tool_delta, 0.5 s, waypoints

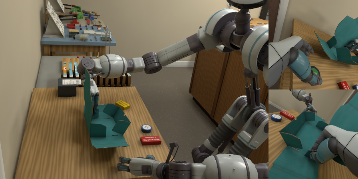R -145 757 1297, 14 97 -21, 23 -24 -94, 0, tips 20 49 152, 25 65 155, 9 56 78. L 78 763 921, -14 48 87, 97 -9 21, 96, tips 21 0 153, 30 -116 155, 6 -117 154. Base. Camera 1610, 4 43 90, 100 -9 0

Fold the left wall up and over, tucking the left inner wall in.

R501497511504501501500t505526489i506471486m500500500 L525500546500500500501t500500500i500500500m500500500 B500500500
